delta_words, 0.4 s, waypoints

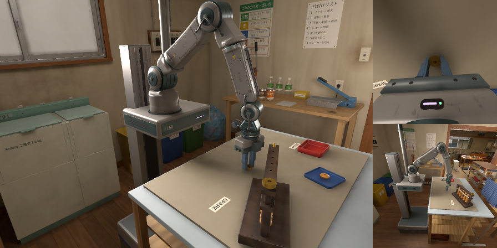R 225 454 778, -1 100 0, 85 0 52, 27. Base. Camera 489, -1 33 94, 100 4 0

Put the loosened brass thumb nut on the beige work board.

R down 8 tipaway 0 close 16 B500500500
